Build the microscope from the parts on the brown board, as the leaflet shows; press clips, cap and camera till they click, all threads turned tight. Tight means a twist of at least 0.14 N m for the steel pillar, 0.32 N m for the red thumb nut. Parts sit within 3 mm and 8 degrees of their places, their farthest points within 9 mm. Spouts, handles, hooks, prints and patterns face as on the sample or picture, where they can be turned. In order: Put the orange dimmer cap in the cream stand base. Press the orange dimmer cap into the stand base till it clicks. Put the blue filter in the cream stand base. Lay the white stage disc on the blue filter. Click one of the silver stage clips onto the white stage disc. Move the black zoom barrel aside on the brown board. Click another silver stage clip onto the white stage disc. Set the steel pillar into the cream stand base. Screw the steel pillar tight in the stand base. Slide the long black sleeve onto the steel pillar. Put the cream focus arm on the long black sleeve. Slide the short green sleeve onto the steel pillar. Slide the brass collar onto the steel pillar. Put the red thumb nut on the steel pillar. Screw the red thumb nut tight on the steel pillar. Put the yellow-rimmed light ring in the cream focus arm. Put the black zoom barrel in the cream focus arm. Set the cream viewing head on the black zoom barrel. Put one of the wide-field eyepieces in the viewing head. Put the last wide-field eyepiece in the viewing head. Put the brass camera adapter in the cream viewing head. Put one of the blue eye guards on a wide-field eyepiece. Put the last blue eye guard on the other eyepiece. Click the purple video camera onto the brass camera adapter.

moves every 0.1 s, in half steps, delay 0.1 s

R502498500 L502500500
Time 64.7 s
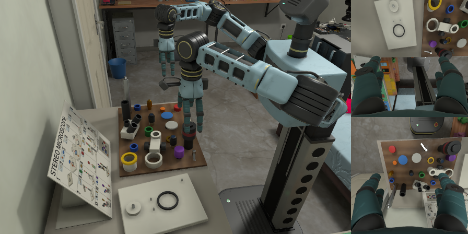C536 R491626515500600500515500401112t519434631i519566631m481566631r481434631e546583568 L512620415500600500485500599112t519566631i519434631m481434631r481566631e574578373

R502496500 L502496500
R502486500e498488498 L502486500e498488502
R504474501e498474498 L504474501e498474502
R504458499e498458498 L504458501e498460502
R504446501e499450496 L504446501e498452502
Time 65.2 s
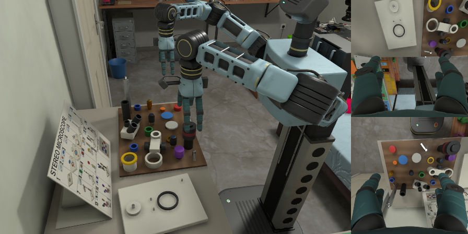C536 R491623515500600500515500401112t519434631i519566631m481566631r481434631e546579568 L512617415500600500485500599112t519566631i519434631m481434631r481566631e574575373

R502436500e497446495 L502436500e497446504
R502436500e497444495 L502436500e497444504
R502438498e497444495 L502438500e497444504
R502442498e499444496 L502442500e498446502
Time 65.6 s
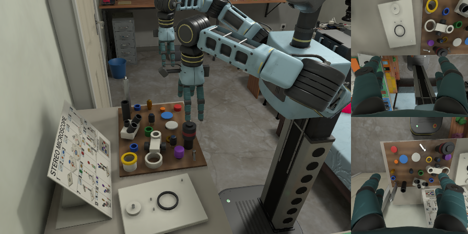C536 R491613515500600500515500401112t519434631i519566631m481566631r481434631e546570567 L512607415500600500485500599112t519566631i519434631m481434631r481566631e574565373

R502444500e498446498 L502444498e498446502
R504444501e498446498 L504444499e498446502
R504444501e498446498 L504444499e498446502
R504444501e498446498 L504446501e498446502
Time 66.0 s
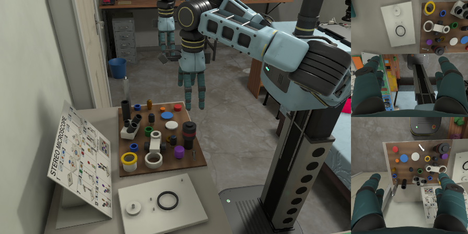C536 R491603515500600500515500401112t519434631i519566631m481566631r481434631e546560567 L512597415500600500485500599112t519566631i519434631m481434631r481566631e574556373

R502446500e496448497 L502446500e498446502
R502446500e496446497 L502446500e498446502
R502446500e496446497 L502446500e498446502
R502446500e498446498 L502446500e498446502
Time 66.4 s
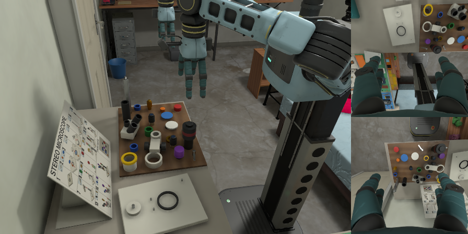C536 R491594515500600500515500401112t519434631i519566631m481566631r481434631e546551567 L512588415500600500485500599112t519566631i519434631m481434631r481566631e574546373

R504444499e498446498 L504444501e498446502
R504448499e498446498 L504448501e498448502
R504456499e498450500 L504456501e496452499
R502472500e496464499 L502472500e496466499
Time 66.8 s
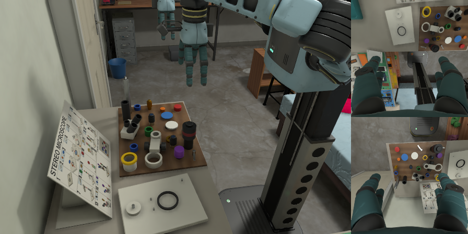C536 R491585515500600500515500401112t519434631i519566631m481566631r481434631e546542567 L512579415500600500485500599112t519566631i519434631m481434631r481566631e574537373

hold
hold
hold
hold
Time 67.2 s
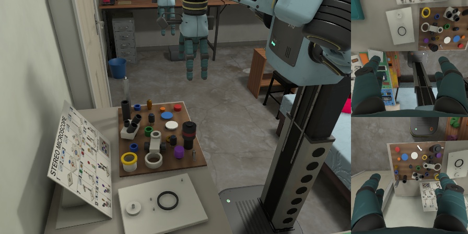C536 R491583515500600500515500401112t519434631i519566631m481566631r481434631e546540568 L511577415500600500485500599112t519566631i519434631m481434631r481566631e574535373

hold
hold
L504498499 B504503504
B513511511
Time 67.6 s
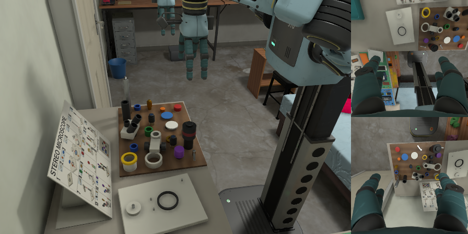C536 R491583514500600500516500401112t519434631i519566631m481566631r481434631e545540567 L512577415500600500484500599112t519566631i519434631m481434631r481566631e574535372

B524520520
B534528527
B541534533
B545538537
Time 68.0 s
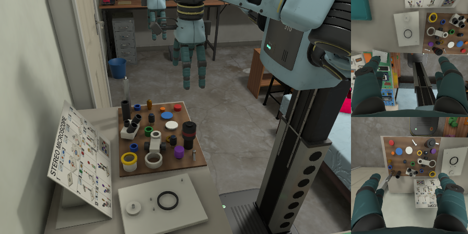C536 R477583492500600500523500403112t519434631i519566631m481566631r481434631e527540547 L505577394500600500477500597112t519566631i519434631m481434631r481566631e571535356

B545539538
B542537536
B537532532
B530525526
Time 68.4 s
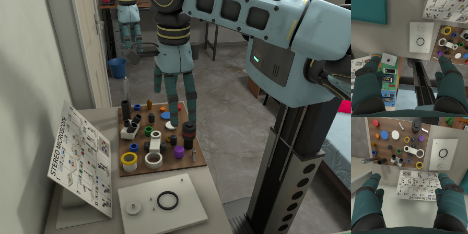C536 R461583456500600500533500406112t519434631i519566631m481566631r481434631e506540520 L499577362500600500467500594112t519566631i519434631m481434631r481566631e569535332

B521517518
B510508508
hold
hold
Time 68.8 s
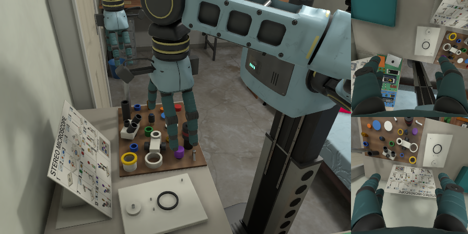C536 R457583446500600501536500407112t519434631i519566631m481566631r481434631e500540511 L498577353500600500464500593112t519566631i519434631m481434631r481566631e569535325

hold
hold
hold
hold
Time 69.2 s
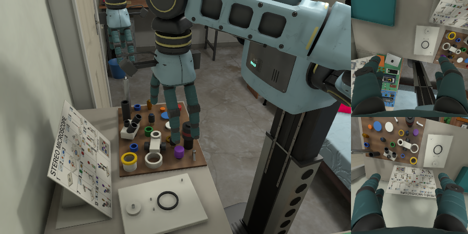C536 R457583448500600500536500407112t519434631i519566631m481566631r481434631e499540510 L499577355500600500464500593112t519566631i519434631m481434631r481566631e569535326

hold
hold
hold
hold
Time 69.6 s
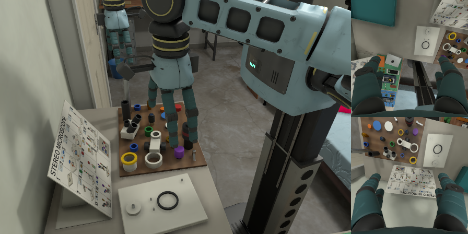C536 R457583447500600500536500407112t519434631i519566631m481566631r481434631e499540510 L499577354500600500464500593112t519566631i519434631m481434631r481566631e569535326

hold
hold
L508516490506482502500
L516532485511462504500
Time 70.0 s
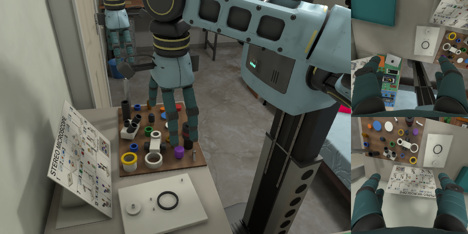C536 R457583447500600500536500407112t519434631i519566631m481566631r481434631e499540510 L499577354500600501462499593112t519566631i519434631m481434631r481566631e569535325

L525546477517446506500
L529552474521438506500
L528554470524434505500
L526554471525434503500
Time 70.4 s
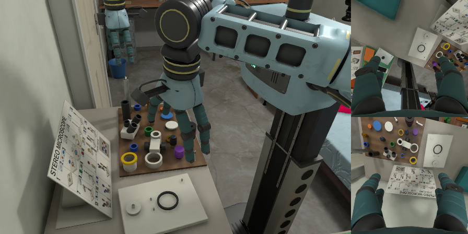C536 R457583447500600500536500407112t519434631i519566631m481566631r481434631e499540510 L503586350494599511434488574112t519566631i519434631m481434631r481566631e577541318

L526556471525434501500
L525556473526436499500e553534473
L525556473527436495500
L527554474528436493500
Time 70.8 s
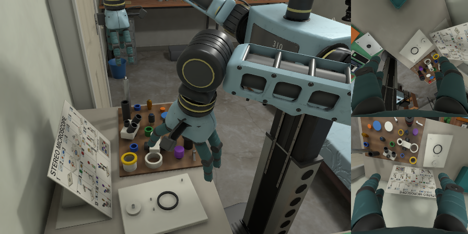C536 R457583447500600500536500407112t519434631i519566631m481566631r481434631e499540510 L506595345488597523411479541112t519566631i519434631m481434631r481566631e587548313

L527554474529436492500
L527556474529436492500
L525556473532438488500
L527556474533440487500
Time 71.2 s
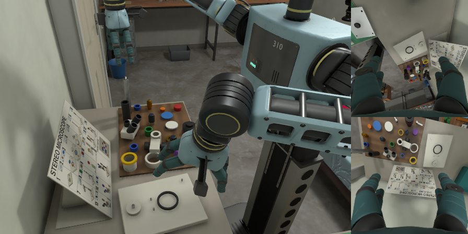C536 R457583447500600500536500407112t519434631i519566631m481566631r481434631e499540510 L510605341482592534402481502112t519566631i519434631m481434631r481566631e596555310

L525556473533440485500
L525556473532442484500
L524552475530446483500
L520542480526456486500
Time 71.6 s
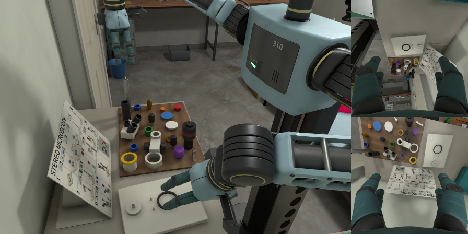C536 R457583447500600500536500407112t519434631i519566631m481566631r481434631e499540510 L514614336477586545406493466112t519566631i519434631m481434631r481566631e603562309

L516528487519470490500
hold
hold
hold
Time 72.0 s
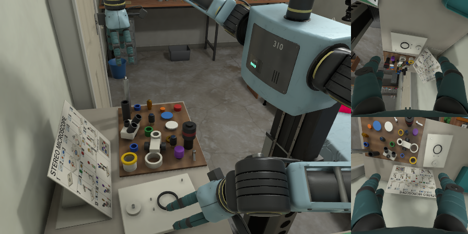C536 R457583447500600500536500407112t519434631i519566631m481566631r481434631e499540510 L516618334475584549412500453112t519566631i519434631m481434631r481566631e606564309

hold
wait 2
L502498505
hold
hold
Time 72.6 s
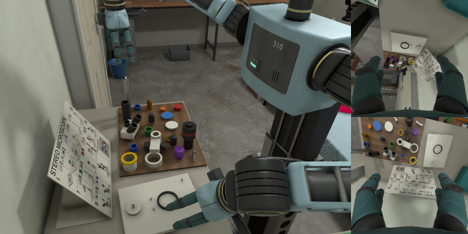C536 R457583447500600500536500407112t519434631i519566631m481566631r481434631e499540510 L515618335475584548411500454112t519566631i519434631m481434631r481566631e606564309

L503498503
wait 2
R508516520500504500500t500512500i500488500m500488500r500512500
R511536538500508500500
R517558564500514500500t500511500i500489500m500489500r500511500
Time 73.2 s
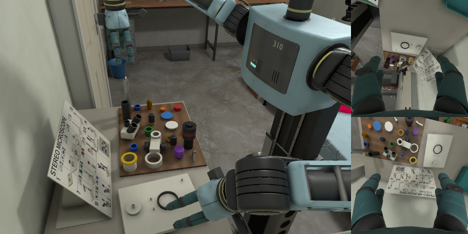C536 R458584448500600500535500406104t519440632i519560632m481560632r481440632e500541513 L516618335475584549411500454112t519566631i519434631m481434631r481566631e606564309

R520574578500518500500t500510499i500490499m500490499r500510499
R523584588500520500500t500511500i500490500m500490500r500510500
R525588588500522500500t500511500i500489500m500489500r500511500
R523588588500522500500t500512500i500489500m500489500r500511500
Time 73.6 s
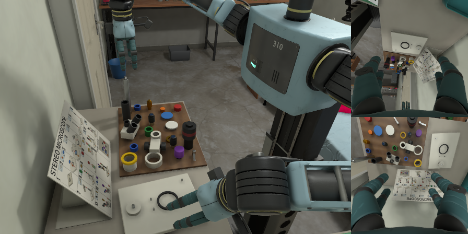C536 R461597461500600500525500403078t519454631i519548631m481548631r481452631e504548526 L516618335475584549411500454112t519566631i519434631m481434631r481566631e606564309

R524588586500522500500t500511500i500489500m500489500r500511500 L502498501
R524588586501522498500t500512500i500489500m500489500r500511500
R524588586501524498500t500511500i500489500m500489500r500511500
R525588588501524498500t500505500i500490500m500490500r500510500
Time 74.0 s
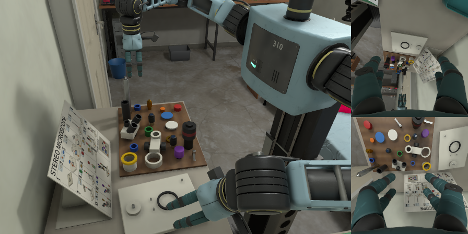C536 R464612475500600500512500401051t519468631i519535632m481535632r481465632e512558538 L516618335475584549411500454112t519566631i519434631m481434631r481566631e606564309

R523588588500522500500t500504500i500495500m500495500r500505500
R525588588500522500500t500504499i500495499m500495499r500505499
R524588586502522501500t500513496i500483495m500483495r500517495
R524588586502522501500t500500499i500498500m500498500r500502500
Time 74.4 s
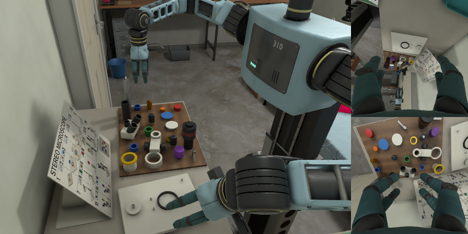C536 R468627490500600499499499400037t519475631i519528631m481528631r481472631e522567546 L516618335475584549411500454112t519566631i519434631m481434631r481566631e606564309

R524588586502522501500t500497501
R524586586500522500500
R525588586500522500500
R524586586502524501500
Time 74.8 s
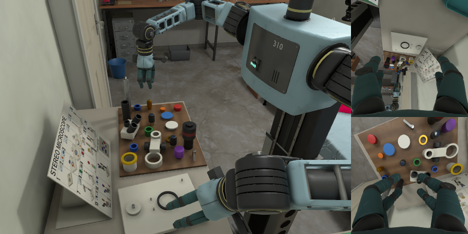C536 R471642504500600499486499401035t519474631i519526631m481526631r481475631e532573551 L516618335475584548411500454112t519566631i519434631m481434631r481566631e606564309

R525588586502524501500
R524588586502522501500e530500511
R524588586502522501500e521492508
R524588586502522501500e509490503
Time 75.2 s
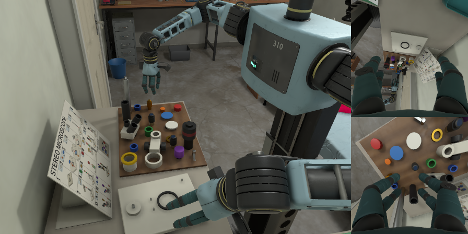C536 R475657519500600500473500404036t519474631i519526631m481526631r481474631e538574553 L516618335475584548411500454112t519566631i519434631m481434631r481566631e606564309

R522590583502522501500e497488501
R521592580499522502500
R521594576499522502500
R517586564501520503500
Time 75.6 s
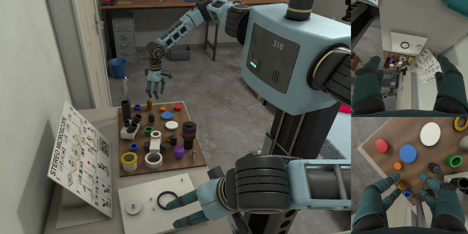C536 R478673533500600500460500408036t519474631i519526631m481526631r481474631e536573553 L516618335475584548411500454112t519566631i519434631m481434631r481566631e606564309

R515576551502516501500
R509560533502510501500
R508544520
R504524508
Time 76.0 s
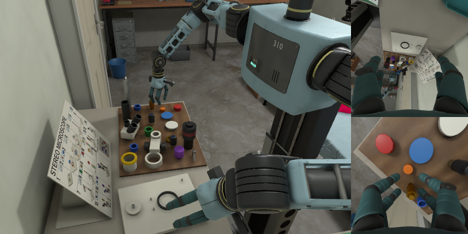C536 R480686541500600500453500412036t519474631i519526631m481526631r481474631e530574550 L516618335475584548411500454112t519566631i519434631m481434631r481566631e606564309

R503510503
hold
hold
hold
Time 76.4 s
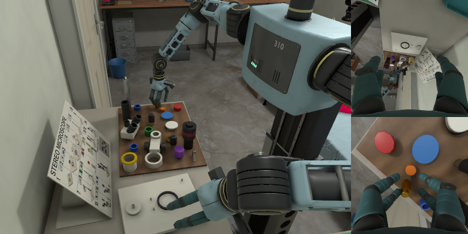C536 R480687542500600501452501412036t519474631i519526631m481526631r481475631e529574550 L516618335475584549411500454112t519566631i519434631m481434631r481566631e606564309

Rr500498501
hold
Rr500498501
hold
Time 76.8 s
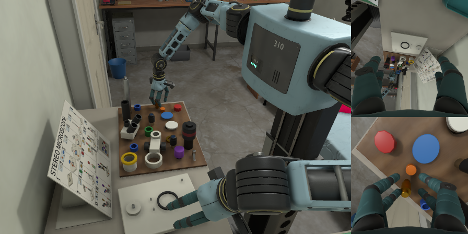C536 R480687542500600501452501412036t519474631i519526631m481526631r481474630e529574550 L516618335475584549411500454112t519566631i519434631m481434631r481566631e606564309

hold
R507496494489512494500r500498502
R512486490479522488500
R516478487468536477500
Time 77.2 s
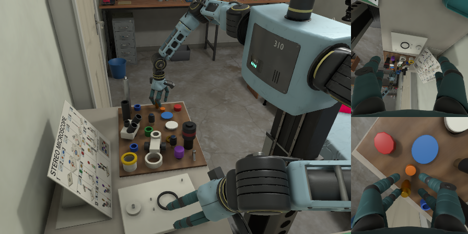C536 R481687541502600497447499415036t519474631i519526631m481526631r481472631e530574550 L516618335475584549411500454112t519566631i519434631m481434631r481566631e606564309

R517474483462544471500
R518474481459550466500
R518478479461550462500r500501499
R517494483465546461500e455522472
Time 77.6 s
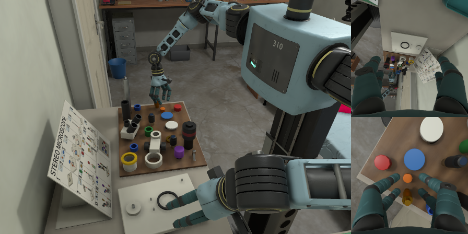C536 R484683538516595473426494433036t519474631i519526631m481526631r481472632e528575549 L516618335475584548411500454112t519566631i519434631m481434631r481566631e606564309

R512510485469540463500r500501499e449538466
R509522488479528475500e455540471
R507526492
R506518496
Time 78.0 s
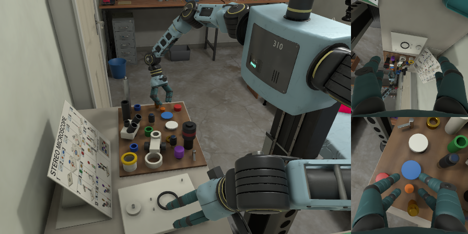C536 R486685535525587457414499448036t519474631i519526631m481526631r481473631e520580544 L515618335475584548411500454112t519566631i519434631m481434631r481566631e606564309

hold
R503502499500500500500
hold
hold
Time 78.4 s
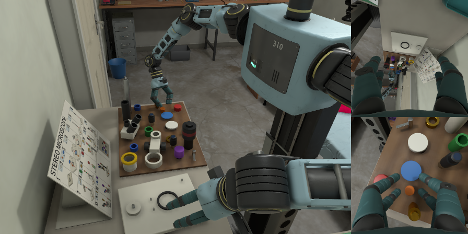C536 R486687535525586456414499449036t519474631i519526631m481526631r481473631e520581544 L516618335475584548411500454112t519566631i519434631m481434631r481566631e606564309

R502498501
hold
hold
hold
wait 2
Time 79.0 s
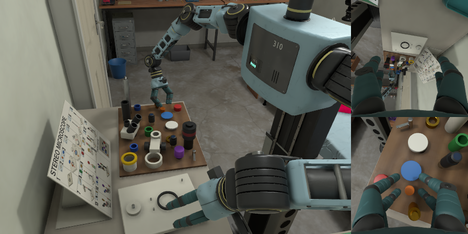C536 R486687535525586456414500449036t519474631i519526631m481526631r481473631e520581544 L516618335475584548411500454112t519566631i519434631m481434631r481566631e606564309

hold
R503498499
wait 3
R503518499
R503536499502498501500
R503546499
R502540501
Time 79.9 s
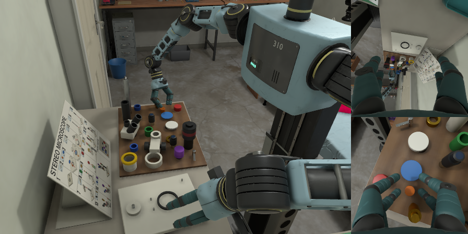C536 R486690535526586457414500448036t519474631i519526631m481526631r481473631e517584541 L516618335475584548411500454112t519566631i519434631m481434631r481566631e606564309

R502526501
R504512501500500500500
hold
hold
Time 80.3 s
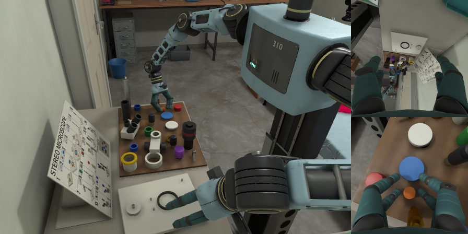C536 R486694535526586457415500448036t519474631i519526631m481526631r481473631e516587540 L515618335475584548411500454112t519566631i519434631m481434631r481566631e606564309

hold
hold
Rm500490501r500510501
Rm500481495r500519495
Rm500481495r500519495
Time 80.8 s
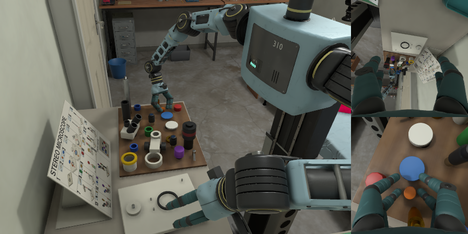C536 R486695535526586457415500448036t519474631i519526631m481520632r481480631e516587540 L515618335475584548411500454112t519566631i519434631m481434631r481566631e606564309

Rm500482493r500518493
Rm500482493r500518493
hold
hold
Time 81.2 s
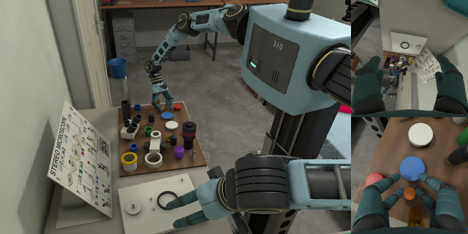C536 R486694535526586457415500448036t519474631i519526631m481519631r481481631e516587540 L516618335475584548411500454112t519566631i519434631m481434631r481566631e606564309

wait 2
R501486498
R501468498
R501440492501494503500
R501418481502484505500
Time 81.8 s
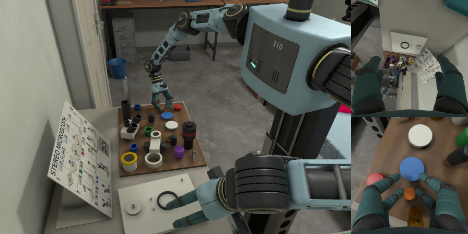C536 R486692535526587457415500448036t519474631i519526631m481519631r481481631e518583542 L515618335475584548411500454112t519566631i519434631m481434631r481566631e606564309

R502402456505470510500
R499398427506458513500
R497412399508450514500
R494436378510448514500
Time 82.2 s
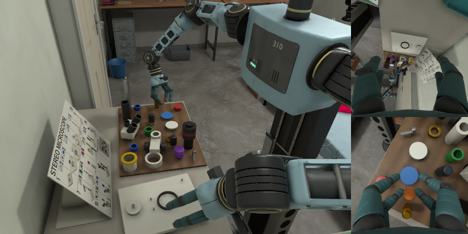C536 R486676527528589465425497434036t519474631i519526631m481519631r481481631e528574549 L516618335475584548411500454112t519566631i519434631m481434631r481566631e606564309

R493464365508446512500
R493486359507446509500
R499502354506446507500
R505510355507446505500e414516440
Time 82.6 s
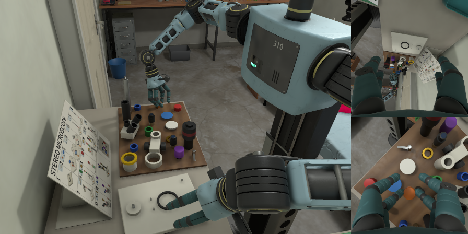C536 R485670505531593479450497414036t519474631i519526631m481519631r481481631e521575546 L516618335475584548411500454112t519566631i519434631m481434631r481566631e606564309

R511512357505444504500e410516428
R517512357506444502500e408518414
R525512358504444501500e412522403
R533514361504446500500e418524393
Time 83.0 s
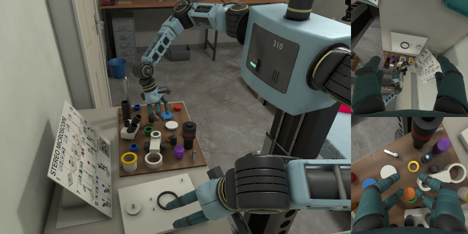C536 R486673481534594494480500402036t519474631i519526631m481519631r481481631e506578532 L516618335475584548411500454112t519566631i519434631m481434631r481566631e606564309

R538514363503446497500e426526383
R546514366505446493500e435528371
R552512366503446491500
R558514368503446491500
